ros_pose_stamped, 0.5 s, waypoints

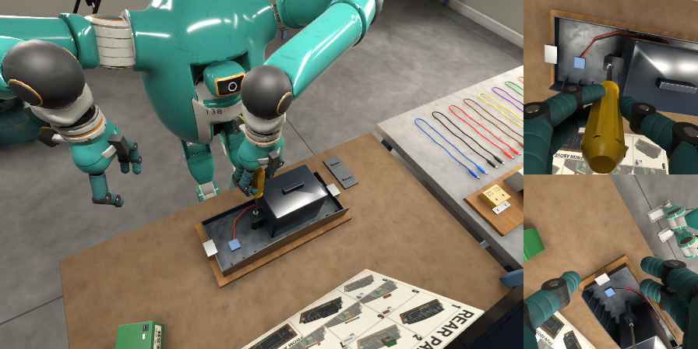R 367 -307 308, 0 0 -100, -86 51 0, 55, tips 0 -37 146, 12 35 147, -12 35 147. L 454 -63 268, 1 0 -100, -11 99 0, 12, tips 0 14 144, 12 -13 145, -12 -18 146. Base. Camera 706 -221 742, -47 30 -83, 47 88 6
right_pose: {position: {x: 0.3670, y: -0.3066, z: 0.3083}, orientation: {x: 0.497, y: -0.867, z: 0.001, w: 0.002}}
right_gripper: {position: 0.0549}
right_thumb: {thumb_x: 0.0000, thumb_y: -0.0369, thumb_z: 0.1456}
right_index: {index_x: 0.0115, index_y: 0.0351, index_z: 0.1468}
right_middle: {middle_x: -0.0115, middle_y: 0.0351, middle_z: 0.1468}
left_pose: {position: {x: 0.4544, y: -0.0629, z: 0.2676}, orientation: {x: -0.056, y: 0.998, z: -0.001, w: 0.004}}
left_gripper: {position: 0.0124}
left_thumb: {thumb_x: 0.0000, thumb_y: 0.0140, thumb_z: 0.1437}
left_index: {index_x: 0.0115, index_y: -0.0131, index_z: 0.1450}
left_middle: {middle_x: -0.0115, middle_y: -0.0180, middle_z: 0.1459}
base: {forward: 0.0000, left: 0.0000, turn_left: 0.000}

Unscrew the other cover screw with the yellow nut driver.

right_pose: {position: {x: 0.3668, y: -0.3064, z: 0.3084}, orientation: {x: 0.497, y: -0.867, z: 0.002, w: 0.002}}
right_gripper: {position: 0.0556}
right_thumb: {thumb_x: 0.0000, thumb_y: -0.0368, thumb_z: 0.1457}
right_index: {index_x: 0.0115, index_y: 0.0355, index_z: 0.1468}
right_middle: {middle_x: -0.0115, middle_y: 0.0355, middle_z: 0.1468}
left_pose: {position: {x: 0.4521, y: -0.0614, z: 0.2678}, orientation: {x: -0.056, y: 0.998, z: -0.004, w: 0.009}}
left_gripper: {position: 0.0192}
left_thumb: {thumb_x: 0.0000, thumb_y: 0.0186, thumb_z: 0.1442}
left_index: {index_x: 0.0115, index_y: -0.0169, index_z: 0.1454}
left_middle: {middle_x: -0.0115, middle_y: -0.0218, middle_z: 0.1463}
